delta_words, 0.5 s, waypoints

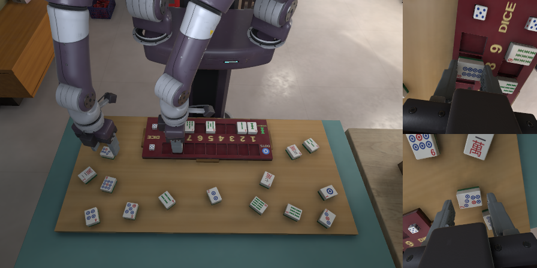R -265 650 380, 0 100 0, -98 0 22, 54. L -53 642 398, 0 100 0, 0 0 100, 39. Base. Camera 710, 2 83 56, 100 -3 0

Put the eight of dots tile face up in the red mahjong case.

R right 1 down 19 tipaway 0 close 34 L down 17 near 1 tipaway 0 open 15 B500500500
